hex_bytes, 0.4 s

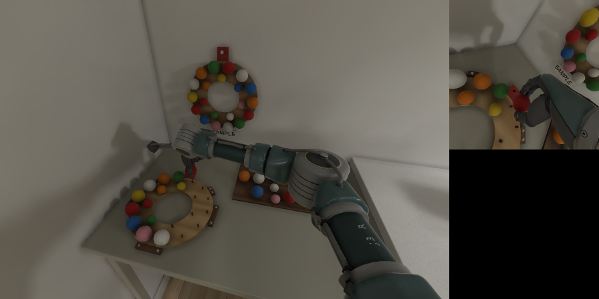R -126 475 537, 0 100 0, -13 0 99, 37, tips 15 19 124, 24 71 125, 6 72 126, -10 43 56, -22 42 51. Base. Head -7 36. Camera 558, 0 58 81, 100 0 0

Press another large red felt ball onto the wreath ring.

80C804870800800800C62800800800800800800800800800800800800800800800800800800800800
